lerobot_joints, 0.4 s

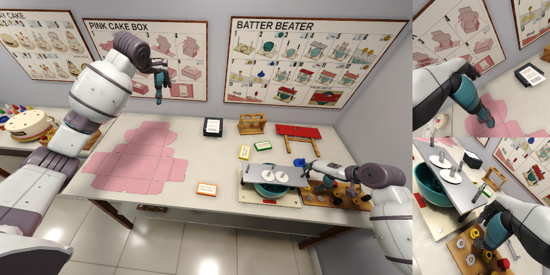R joints -1 40 10 110 58 -70 -26, 515 -430 74, 0 0 -100, 86 51 0, 41, tips 22 28 153, 33 88 155, 9 89 154. L joints 53 39 -26 103 39 -92 28, 743 286 348, 0 0 -100, -100 0 0, 119, tips 21 13 152, 30 -130 154, 6 -130 154. Torso joints 568. Base. Camera 107 9 748, 68 8 -73, 12 -99 0
{"right_j1.pos": -0.8, "right_j2.pos": 40.2, "right_j3.pos": 9.9, "right_j4.pos": 109.9, "right_j5.pos": 57.6, "right_j6.pos": -70.2, "right_j7.pos": -25.6, "right_grip.pos": 34, "right_thumb_x.pos": 21.5, "right_thumb_y.pos": 27.7, "right_thumb_z.pos": 153.0, "right_index_x.pos": 33.4, "right_index_y.pos": 88.5, "right_index_z.pos": 154.6, "right_middle_x.pos": 9.0, "right_middle_y.pos": 89.0, "right_middle_z.pos": 154.2, "left_j1.pos": 53.0, "left_j2.pos": 38.7, "left_j3.pos": -26.3, "left_j4.pos": 102.8, "left_j5.pos": 38.6, "left_j6.pos": -92.4, "left_j7.pos": 28.4, "left_grip.pos": 100, "left_thumb_x.pos": 21.4, "left_thumb_y.pos": 13.5, "left_thumb_z.pos": 151.9, "left_index_x.pos": 29.9, "left_index_y.pos": -129.6, "left_index_z.pos": 153.6, "left_middle_x.pos": 5.8, "left_middle_y.pos": -130.1, "left_middle_z.pos": 154.5, "t1.pos": 568.1, "forward.pos": 0.0, "left.pos": 0.0, "turn_left.pos": 0.0}

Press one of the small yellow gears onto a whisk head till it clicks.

{"right_j1.pos": -1.0, "right_j2.pos": 39.9, "right_j3.pos": 9.6, "right_j4.pos": 109.3, "right_j5.pos": 57.3, "right_j6.pos": -69.3, "right_j7.pos": -26.1, "right_grip.pos": 34, "right_thumb_x.pos": 21.7, "right_thumb_y.pos": 27.5, "right_thumb_z.pos": 153.0, "right_index_x.pos": 33.6, "right_index_y.pos": 88.3, "right_index_z.pos": 154.6, "right_middle_x.pos": 9.0, "right_middle_y.pos": 89.1, "right_middle_z.pos": 154.1, "left_j1.pos": 53.0, "left_j2.pos": 38.7, "left_j3.pos": -26.3, "left_j4.pos": 102.7, "left_j5.pos": 38.6, "left_j6.pos": -92.4, "left_j7.pos": 28.4, "left_grip.pos": 100, "left_thumb_x.pos": 21.3, "left_thumb_y.pos": 13.5, "left_thumb_z.pos": 151.9, "left_index_x.pos": 30.0, "left_index_y.pos": -129.5, "left_index_z.pos": 153.6, "left_middle_x.pos": 5.8, "left_middle_y.pos": -130.1, "left_middle_z.pos": 154.5, "t1.pos": 568.2, "forward.pos": 0.0, "left.pos": 0.1, "turn_left.pos": 0.0}
